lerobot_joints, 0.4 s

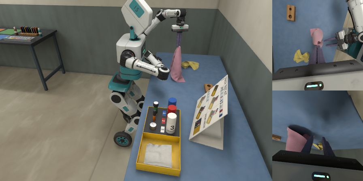R joints 80 16 -91 140 -146 93 87, 356 56 59, 61 41 -68, -55 83 0, 39. L joints 137 15 -105 73 -45 98 -14, 440 51 302, 2 -7 -100, -94 -33 0, 2. Torso joints 280. Base. Camera 414 -1517 888, -18 80 -57, 98 21 -1
{"right_j1.pos": 80.2, "right_j2.pos": 16.2, "right_j3.pos": -91.0, "right_j4.pos": 140.4, "right_j5.pos": -146.3, "right_j6.pos": 93.5, "right_j7.pos": 86.8, "right_grip.pos": 30, "left_j1.pos": 137.1, "left_j2.pos": 14.9, "left_j3.pos": -105.4, "left_j4.pos": 72.8, "left_j5.pos": -45.2, "left_j6.pos": 98.2, "left_j7.pos": -13.9, "left_grip.pos": 2, "t1.pos": 280.1, "forward.pos": 0.0, "left.pos": 0.0, "turn_left.pos": 0.0}

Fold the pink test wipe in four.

{"right_j1.pos": 80.2, "right_j2.pos": 16.2, "right_j3.pos": -91.0, "right_j4.pos": 140.4, "right_j5.pos": -146.3, "right_j6.pos": 93.5, "right_j7.pos": 86.8, "right_grip.pos": 30, "left_j1.pos": 136.9, "left_j2.pos": 15.4, "left_j3.pos": -105.6, "left_j4.pos": 72.7, "left_j5.pos": -45.6, "left_j6.pos": 98.5, "left_j7.pos": -14.6, "left_grip.pos": 3, "t1.pos": 280.1, "forward.pos": 0.0, "left.pos": 0.0, "turn_left.pos": 0.0}
